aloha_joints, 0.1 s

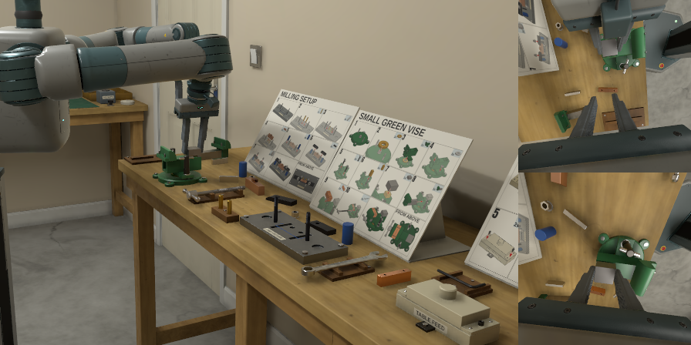R joints 96 -9 -101 87 -79 63 164, 475 257 97, -8 25 -97, -95 -33 0, 42. L joints 99 71 -88 125 -82 96 -16, 464 380 186, 0 -1 -100, -94 -33 0, 33. Torso joints 709. Base. Camera 343 -1667 535, 17 95 -26, 98 -17 2
[1.731, 1.234, -1.542, 2.181, -1.425, 1.681, -0.274, 0.26, 1.683, -0.156, -1.771, 1.520, -1.382, 1.102, 2.869, 0.33, 0.709, 0.000, 0.000, 0.000]

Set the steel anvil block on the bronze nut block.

[1.732, 1.233, -1.542, 2.181, -1.425, 1.681, -0.273, 0.26, 1.679, -0.156, -1.776, 1.521, -1.387, 1.099, 2.870, 0.25, 0.709, 0.000, 0.000, 0.000]
